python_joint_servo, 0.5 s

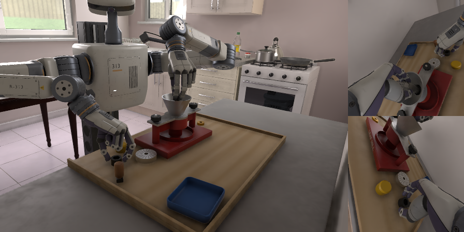R joints 104 82 -103 130 79 -49 5, 461 -264 864, 16 -7 -98, 70 71 7, 33, tips 16 24 124, 24 71 125, 6 73 125, -10 43 56, -22 41 51. L joints 98 21 -70 113 73 -93 64, 463 -30 1008, 0 0 -100, -90 43 1, 16, tips 15 -30 125, 24 -61 126, 6 -62 126, -10 -40 66, -22 -40 59. Torso joints 545. Base. Camera 1004 -589 1210, -66 67 -34, 70 71 3
right.servo_j([1.808, 1.427, -1.802, 2.267, 1.383, -0.848, 0.079])
right.gripper.move(0.033)
right.move_thumb(0.016, 0.024, 0.124)
right.move_index(0.024, 0.071, 0.125)
right.move_middle(0.006, 0.073, 0.125)
right.move_ring(-0.010, 0.043, 0.056)
right.move_little(-0.022, 0.041, 0.051)
left.servo_j([1.716, 0.371, -1.216, 1.976, 1.268, -1.628, 1.112])
left.gripper.move(0.016)
left.move_thumb(0.015, -0.030, 0.125)
left.move_index(0.024, -0.061, 0.126)
left.move_middle(0.006, -0.062, 0.126)
left.move_ring(-0.010, -0.040, 0.066)
left.move_little(-0.022, -0.040, 0.059)
torso.move(0.545)
base.move(0.000, 0.000, 0.000)

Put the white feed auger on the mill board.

right.servo_j([1.811, 1.427, -1.798, 2.267, 1.389, -0.854, 0.077])
right.gripper.move(0.039)
right.move_thumb(0.016, 0.019, 0.124)
right.move_index(0.024, 0.074, 0.126)
right.move_middle(0.006, 0.074, 0.125)
right.move_ring(-0.010, 0.041, 0.064)
right.move_little(-0.022, 0.040, 0.058)
left.servo_j([1.723, 0.368, -1.210, 1.970, 1.278, -1.634, 1.108])
left.gripper.move(0.000)
left.move_thumb(0.017, -0.054, 0.116)
left.move_index(0.022, -0.047, 0.121)
left.move_middle(0.005, -0.050, 0.119)
left.move_ring(-0.010, -0.040, 0.061)
left.move_little(-0.020, -0.040, 0.056)
